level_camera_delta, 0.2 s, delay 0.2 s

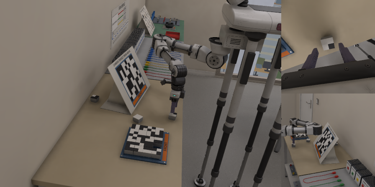R 242 746 1266, 0 100 1, 32 -1 95, 60. Base. Camera 818, 3 47 88, 100 -7 0

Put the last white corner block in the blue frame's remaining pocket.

R500506500500500500500 B500500500
